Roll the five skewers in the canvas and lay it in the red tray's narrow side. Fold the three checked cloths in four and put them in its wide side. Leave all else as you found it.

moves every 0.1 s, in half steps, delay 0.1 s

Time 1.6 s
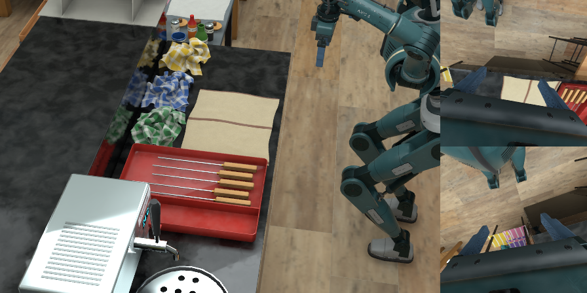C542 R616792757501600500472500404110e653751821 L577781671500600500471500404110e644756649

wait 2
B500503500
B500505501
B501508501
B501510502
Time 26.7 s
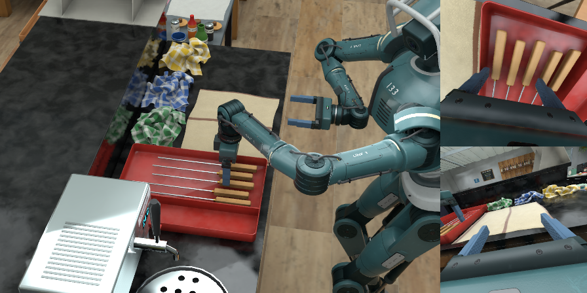C542 R555825656401500514514500599110e593814721 L506831590499600500485500401099e556776534

L500522500
L500522500
L500514500
hold
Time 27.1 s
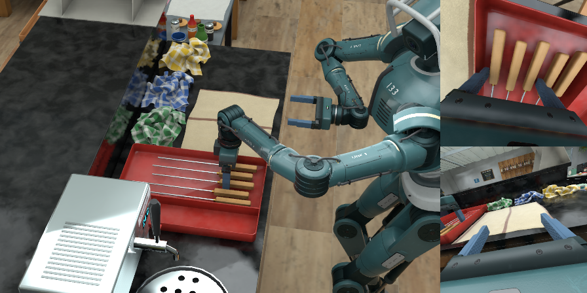C542 R555825656401500514514500599110e593814721 L506836590499600500485500401099e556778534

hold
hold
L499500502500500500476
hold
hold
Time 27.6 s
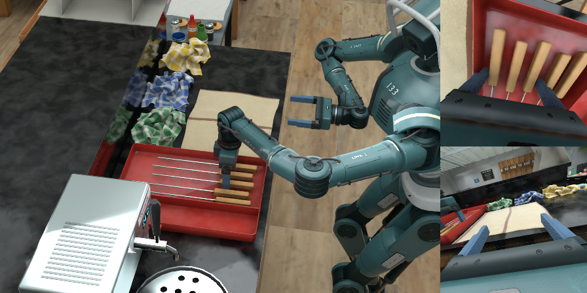C542 R555825656401500514514500599110e593814721 L506836590499600500485500401095e556779534

hold
hold
hold
L500500500500500500485
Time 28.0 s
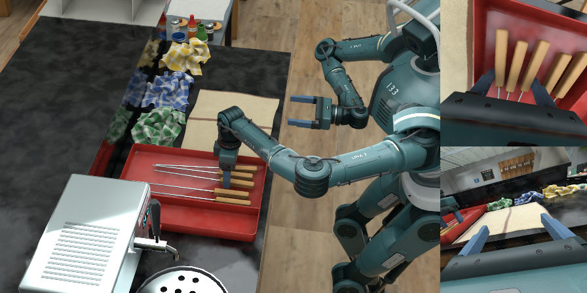C542 R555825656401500514514500599110e593814721 L506836591499600500485500401075e555779534

hold
hold
hold
L500500500500500500460
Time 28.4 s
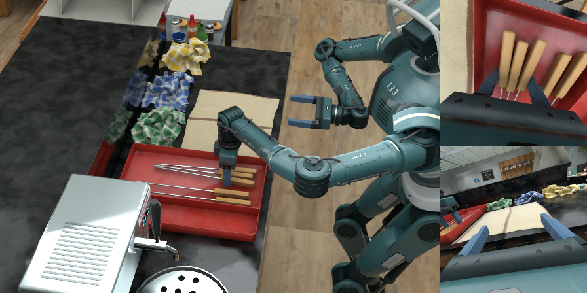C542 R555825656401500514514500599110e593814721 L506836591499600500485500401060e555779534

L500500500500500500460
L500500500500500500460
L500500500500500500460
L500500500500500500460
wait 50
L502478501
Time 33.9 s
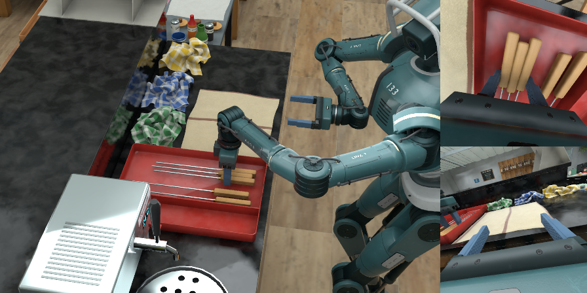C542 R555825656401500514514500599110e593814721 L506836591499600500485500401052e555779534

L503458499
L502452501
L502458501
L503464502
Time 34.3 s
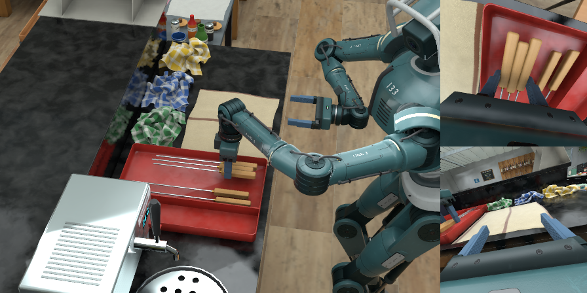C542 R555825656401500514514500599110e593814721 L506828591499600500485500401052e556776534

L507472504
L515478510
L524482519e500486500
L536484532e497484508
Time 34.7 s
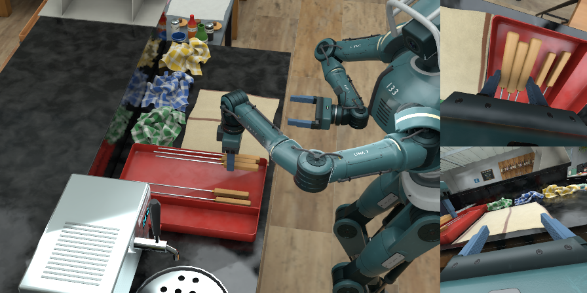C542 R554825656401500514514500599110e593814721 L508823592499600500485500401052e556773534

L546488543
L547492551
L541492557
L534498560
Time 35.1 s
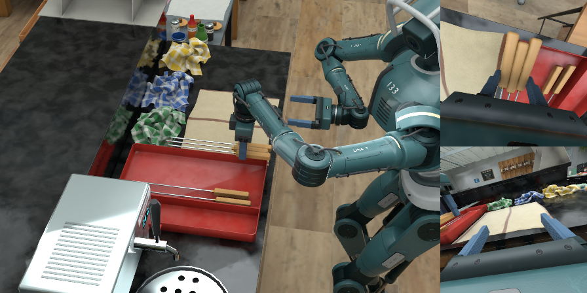C542 R555825656401500514514500599110e594813721 L518820603499600500485500401052e555771536

L528502562
L525504570
L524506575e488498560
L523508576e492494562
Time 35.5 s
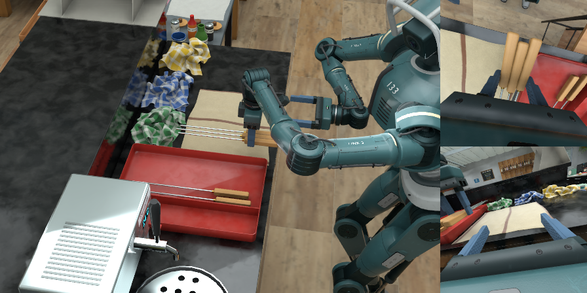C542 R555825656401500514514500599110e594813721 L524821618499600500485500401052e552771546

L522508575
L518510570
L514512565
L511518558
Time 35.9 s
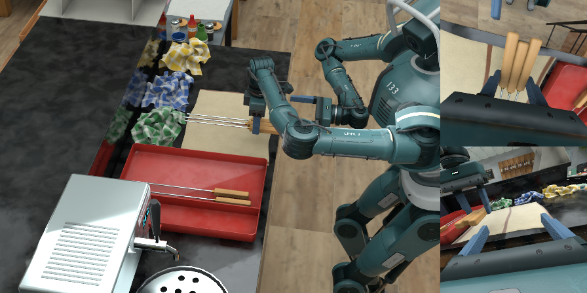C542 R555825656401500514514500599110e594813721 L528823634500600500485500401052e550771561

L510524553
L507526543
L505528532
L503526517
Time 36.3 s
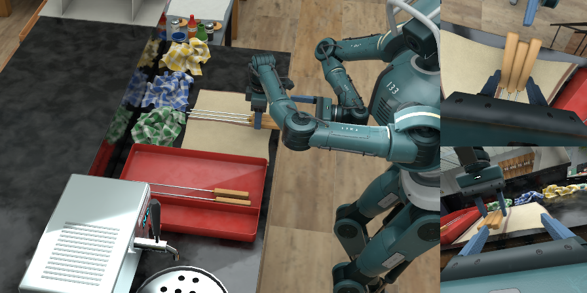C542 R555825656401500514514500599110e594813721 L529828645500600500485500401052e551774572

L501522506
L499520502
L501518503
L502516501
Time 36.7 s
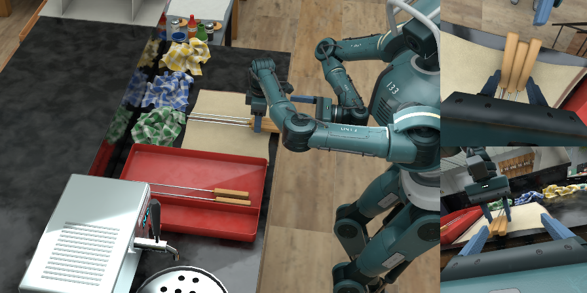C542 R555825656401500514514500599110e594813721 L530834646500600500485500401052e551777574

L500514500
L500508500
hold
hold
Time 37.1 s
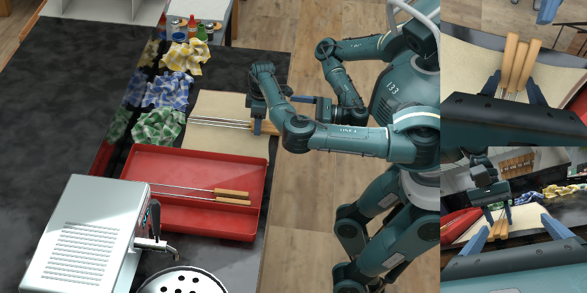C542 R555825656401500514514500599110e594813721 L530836646499600500485500401052e551779574

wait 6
L500500500500500500511
hold
hold
hold
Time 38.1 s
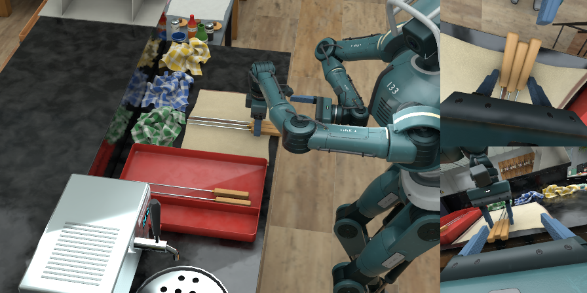C542 R555825656401500514514500599110e594813721 L530836646499600500485500401063e551779574

hold
hold
L500482500e499482497
L500464500
L499460497
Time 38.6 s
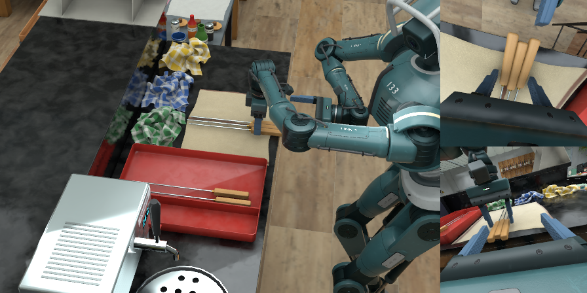C542 R554825656401500514514500599110e594813721 L530833646499600500485500401063e551777574

L499466494
L495468487
L492472473
L487476455
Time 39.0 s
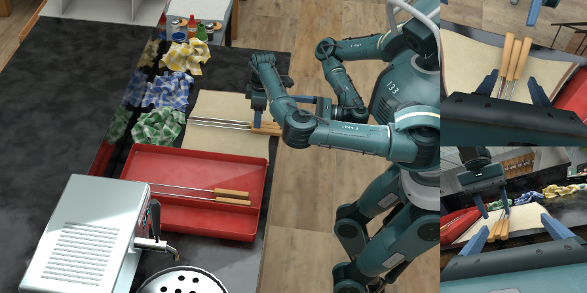C542 R555825656401500514514500599110e594813721 L529826644499600500485500401063e551773573

L480476440
L477482431
L476488425
L474494424e503494439
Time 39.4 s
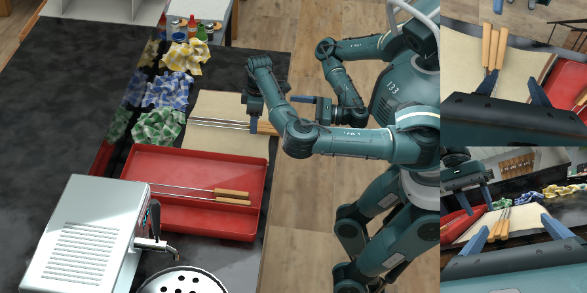C542 R555825656401500514514500599110e594813721 L525821631499600500485500401063e550771562

L469498421e506496438
L465500413e510500432
L460502405e514502430
L458502401e517502432
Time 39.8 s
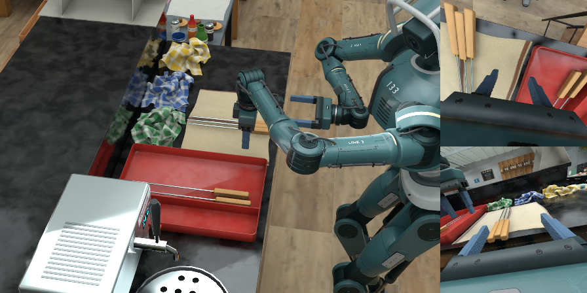C542 R555825656401500514514500599110e594813721 L518821612499600501485500401063e552771547

L458500401
L460500405
L461500411
L468500423
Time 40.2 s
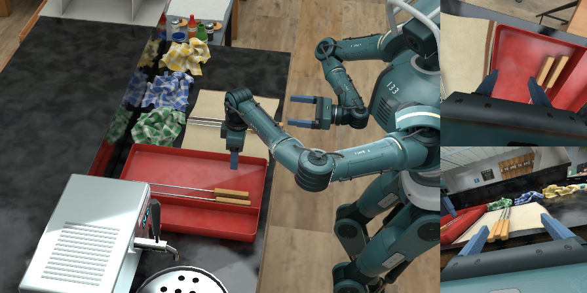C542 R555825656401500514514500599110e594813721 L510821590499600500485500401063e556772533

L476500435
L482504449
L484508455
L487514462e508498484
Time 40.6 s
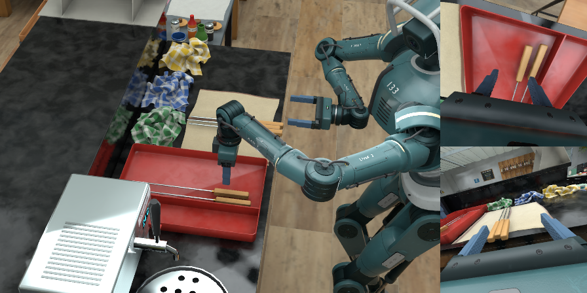C542 R555825656401500514514500599110e594813721 L505822577499600500485500401063e559773526

L491520467
L494524474
L496526481
L497516491
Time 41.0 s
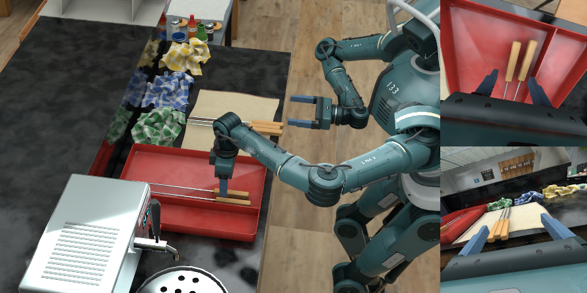C542 R555825656401500514514500599110e594813721 L503826570499600500485500401063e561774523

hold
L500500500
hold
L500502500
L500508500
L500514500
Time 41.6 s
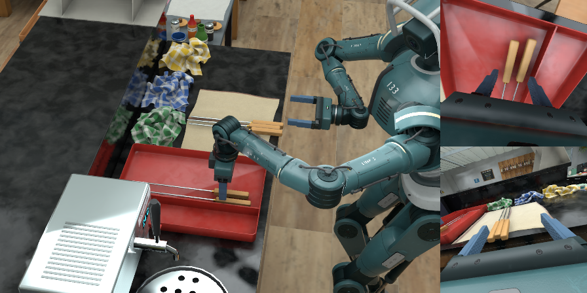C542 R555825656401500514514500599110e594813721 L503828569499600500485500401063e562775522

L500518500
L500520500
L501520503
L501522503
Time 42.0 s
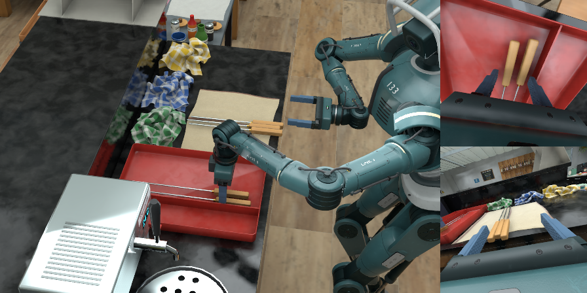C542 R555825656401500514514500599110e594813721 L503831569499600500485500401063e562776522

L500520500
L500516500
L500508500
hold
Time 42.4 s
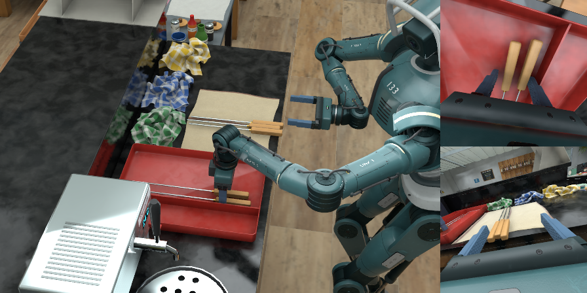C542 R555825656401500514514500599110e594813721 L503836569499600500485500401063e561778522

hold
L500500500500500500483
hold
hold
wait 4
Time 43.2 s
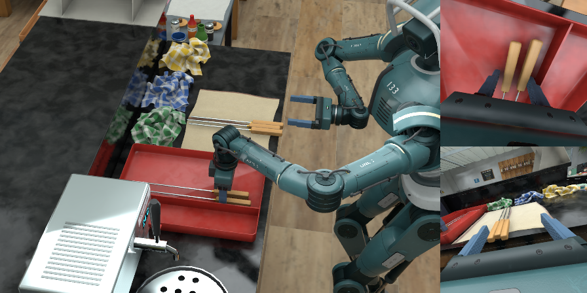C542 R555825656401500514514500599110e594813721 L503836569499600500485500401053e561778522

hold
L500500500500500500460
L500500500500500500460
L500500500500500500462
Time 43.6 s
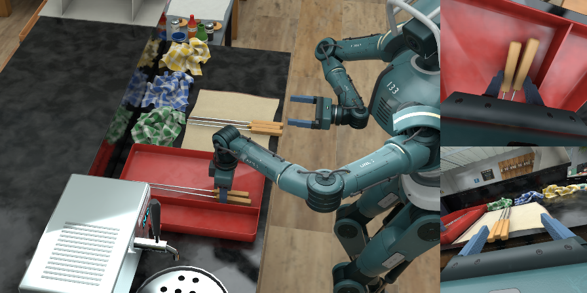C542 R555825656401500514514500599110e594813721 L503836569499600500485500401038e561778522

hold
hold
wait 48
L500480500
L500460500
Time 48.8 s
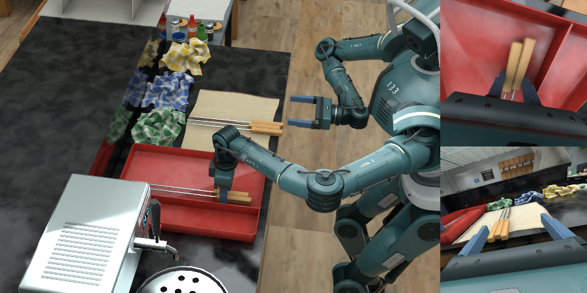C542 R555825656401500514514500599110e594813721 L503836569499600500485500401035e561778522

L502452501
L503458502
L503466502
L507472504
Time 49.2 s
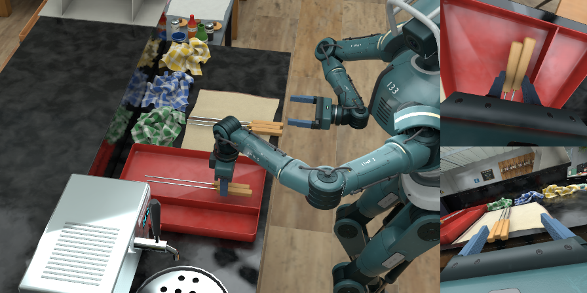C542 R555825656401500514514500599110e594813721 L503827570499600500485500401035e562775522

L514478515
L524482526e498488503
L534484542e498484506
L543486558
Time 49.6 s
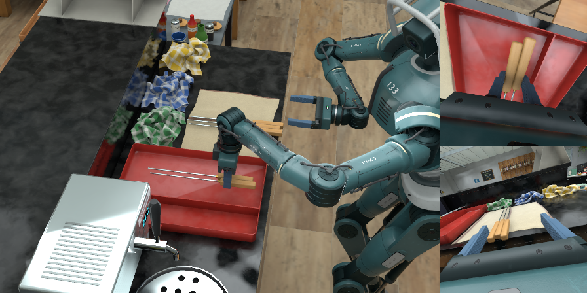C542 R555825656401500514514500599110e594813721 L506822573499600500485500401035e562773522

L544492566
L540494569
L534498567
L529498568
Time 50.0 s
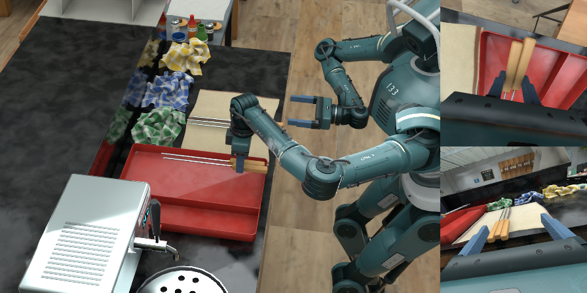C542 R555825656401500514514500599110e593814721 L515820587499600500485500401035e559771526

L525500573
L524500575
L525500577
L524500579e482492563
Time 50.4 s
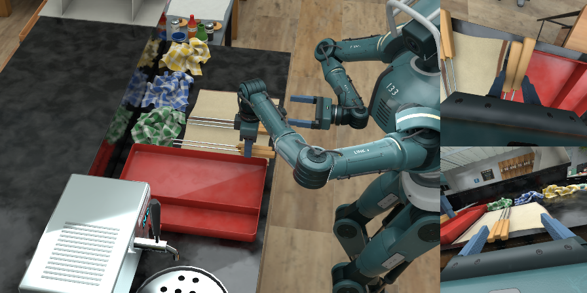C542 R555825656401500514514500599110e593814721 L520820603499600500485500401035e555771536

L523500581e484492566
L521500580e489492563
L520502577
L517500572
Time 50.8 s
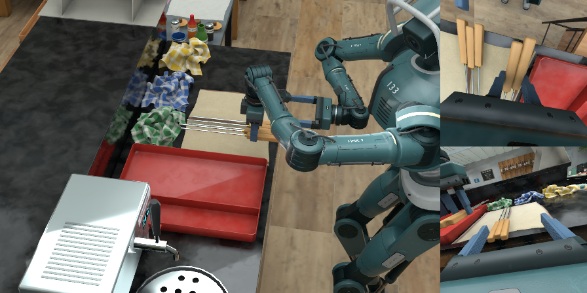C542 R555825656401500514514500599110e594813721 L525820621499600500485500401035e551770551

L514500565
L513502559
L511506556
L508512552
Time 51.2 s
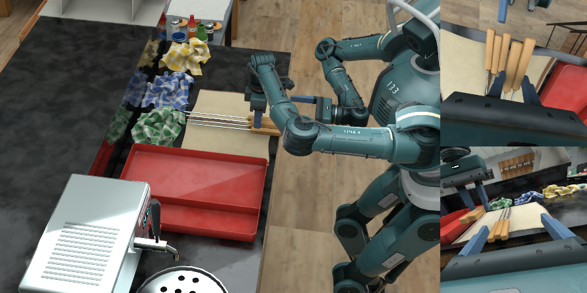C542 R555825656401500514514500599110e594813721 L528820634500600500485500401035e550770564

L507520543
L505524532
L503522517
L501518506
